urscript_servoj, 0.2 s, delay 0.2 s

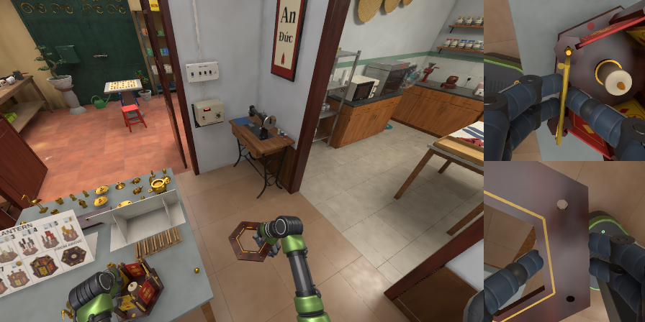R joints -2 2 107 29 -81 135, 516 -156 1042, 0 0 -100, -65 -76 0, 34, tips 0 -25 145, 12 26 146, -12 25 146. L joints 32 -8 109 10 -65 152, 412 435 989, -9 12 -99, 99 14 -7, 0, tips 0 8 145, 12 -8 146, -12 -8 146. Torso joints 822. Base. Head -6 38. Camera 119 -9 1841, 78 -9 -61, -11 -99 0
servoj([-0.0294, 0.0368, 1.8650, 0.4996, -1.4067, 2.3542]) # right
rq_move(187) # right
set_thumb([0.000, -0.025, 0.145]) # right
set_index([0.012, 0.026, 0.146]) # right
set_middle([-0.012, 0.025, 0.146]) # right
servoj([0.5656, -0.1336, 1.8944, 0.1684, -1.1402, 2.6467]) # left
rq_move(255) # left
set_thumb([0.000, 0.008, 0.145]) # left
set_index([0.012, -0.008, 0.146]) # left
set_middle([-0.012, -0.008, 0.146]) # left
set_torso([0.822])
set_base([0.000, 0.000, 0.0000])
set_head([-0.1104, 0.6601])

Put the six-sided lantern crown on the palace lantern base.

servoj([-0.0283, 0.0357, 1.8668, 0.5022, -1.4057, 2.3532]) # right
rq_move(217) # right
set_thumb([0.000, -0.003, 0.137]) # right
set_index([0.012, 0.005, 0.139]) # right
set_middle([-0.012, 0.006, 0.139]) # right
servoj([0.5649, -0.1389, 1.7780, 0.1797, -1.0169, 2.6224]) # left
set_thumb([0.000, -0.005, 0.139]) # left
set_index([0.012, 0.006, 0.139]) # left
set_middle([-0.012, 0.006, 0.140]) # left
set_base([0.000, 0.000, -0.0005])
